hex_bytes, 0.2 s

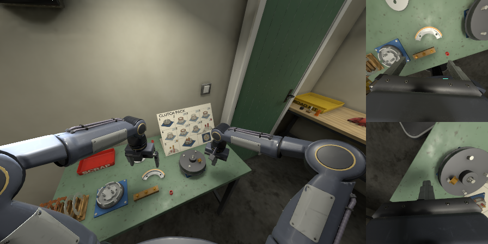R 169 579 407, 0 100 0, -90 0 44, 0. L -180 499 347, 0 100 0, 100 0 -7, 110. Base. Camera 704, 0 59 81, 100 0 0

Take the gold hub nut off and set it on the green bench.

7F388C7FD801805AE6A2E7FD8057FE800800800000800800800
